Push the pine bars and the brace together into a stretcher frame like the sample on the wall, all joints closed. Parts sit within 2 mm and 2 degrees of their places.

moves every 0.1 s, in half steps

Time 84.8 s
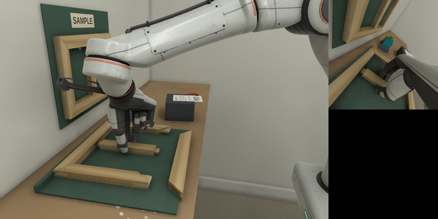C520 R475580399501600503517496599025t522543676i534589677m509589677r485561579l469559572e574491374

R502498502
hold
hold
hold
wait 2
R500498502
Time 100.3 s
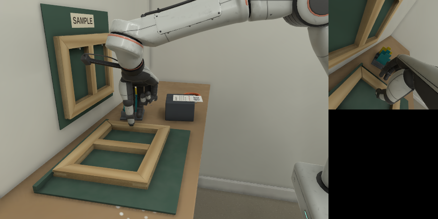C520 R476573433500600502514498599041t521535677i534597678m509597678r486557594l469555585e577488386

R497512507502512500500
R500504502500504500500
R502500502
hold
hold
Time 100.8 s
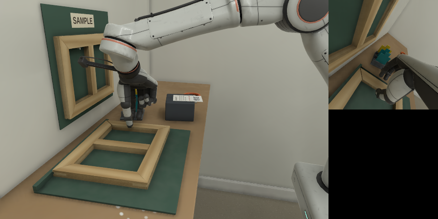C520 R475574434501600503519497598041t521535677i534597678m509597678r486557594l469555585e574490387

hold
R502512500
R500524500
R499526496
R501516494
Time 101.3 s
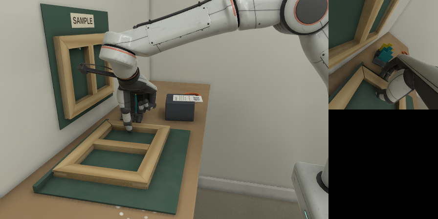C520 R475579433501600503519497598041t521535677i534597678m509597678r486557594l469555585e573491387

R503506493
R502498498
R502484502
R503470505
R504464507
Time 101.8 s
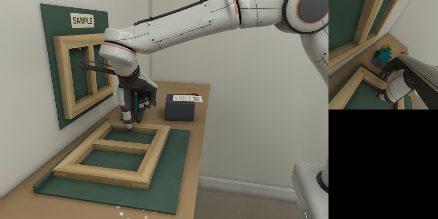C520 R475577433501600503519497598041t521535677i534597678m509597678r486557594l469555585e574490386

R503466505
R503478503
hold
hold
hold
hold
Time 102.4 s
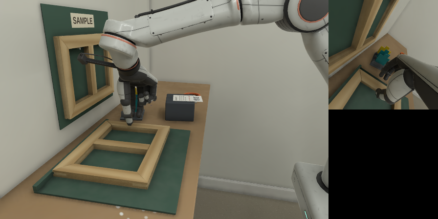C520 R475572434501600503519497598041t521535677i534597678m509597678r486557594l469555585e575490387

R507498496500488500500
R516498490500472500500
R529496483500454500500
R536496478500440500500
R543496474500430502500
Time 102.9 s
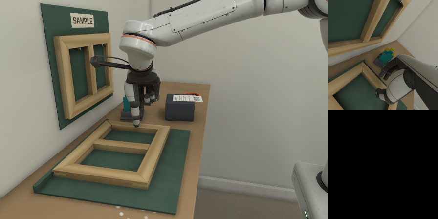C520 R479573431501600503494497600041t521535677i534597678m509597678r486557594l469555585e588481385

R545496472500424502500
R547496471498422502500
R545496474498426502500
R540496479500436502500
R535498482498446500500
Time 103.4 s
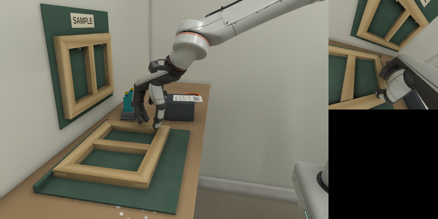C520 R491572423498600503428497569041t521535677i534597678m509597678r486557594l469555585e614471384

R529498483498452500500
R526496486498456500500
R522496489498462500500
R521498491498466500500
R520500489498468500500
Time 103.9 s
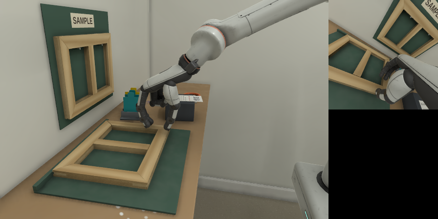C520 R497572419498600502408498538041t521535677i534597678m509597678r486557594l469555585e623470383

R517506492498472502500
R513512493498478502500
R507508496498488500500
R504502499
hold
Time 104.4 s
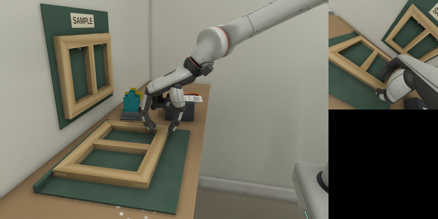C520 R500574417497600501402497519041t521535677i534597678m509597678r486557594l469555585e624470383

hold
R502510500500498500500
R502520500
R502526500
R500522500
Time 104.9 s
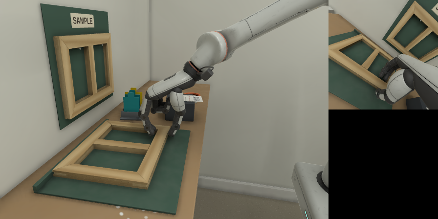C520 R500578417497600501402497519041t521535677i534597678m509597678r486557594l469555585e623470384

R494514501
R492504502
R494498501
R498496500t500501500
R504484501
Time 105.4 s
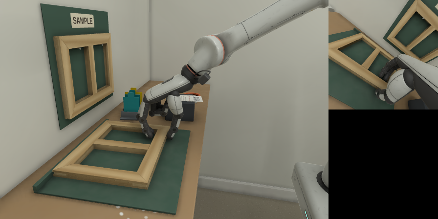C520 R498580417497600501402497519042t521535677i534597678m509597678r486557594l469555585e621470384

R508470500
R510464500
R508468498
R504480499
R502490500
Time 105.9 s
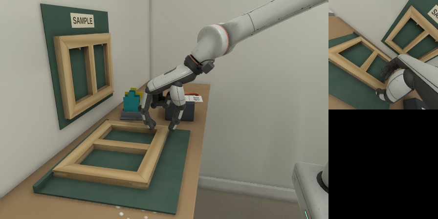C520 R500573417497600501402497519041t521535677i534597678m509597678r486557594l469555585e625470383

hold
hold
hold
R503482497500500502500
R503460493502500508500
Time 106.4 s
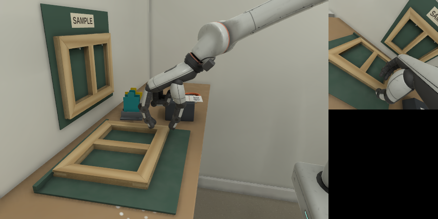C520 R500570416496600501402496519041t521535677i534597678m509597678r486557594l469555585e626469382

R504432483503500516500
R507414474503500522500
R508398470504500526500
R507394468504500526500
R505396468506500525500
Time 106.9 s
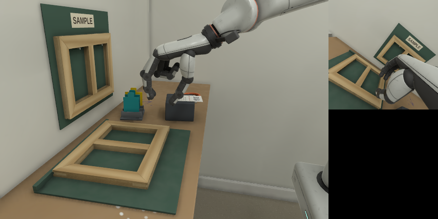C520 R500545409474596505405474518041t521535677i534597678m509597678r486557594l469555585e644470377

R506410470503500524500
R504430479502498520500
R503454485501498512500
R500478492
R500492498500500502500
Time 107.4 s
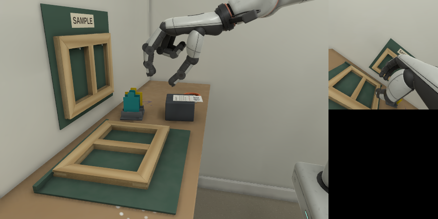C520 R500531405462592507409462517041t521535677i534597678m509597678r486557594l469555585e655473375

hold
hold
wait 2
R500502502
hold
hold
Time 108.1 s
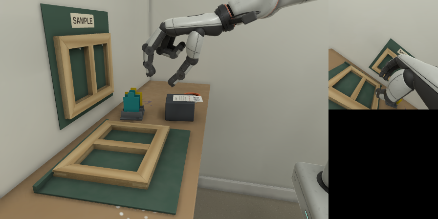C520 R500531405462592508409461517041t521535677i534597678m509597678r486557594l469555585e655473375

hold
hold
hold
hold
hold
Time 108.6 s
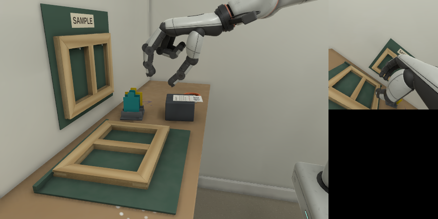C520 R500531405462592508409461517041t521535677i534597678m509597678r486557594l469555585e655473375

hold
hold
hold
hold
hold
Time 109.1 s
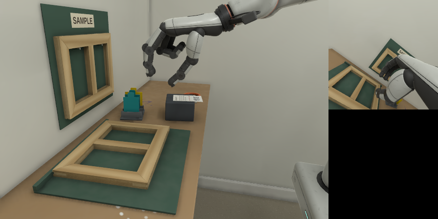C520 R500531405462592508409461517041t521535677i534597678m509597678r486557594l469555585e655473375

done
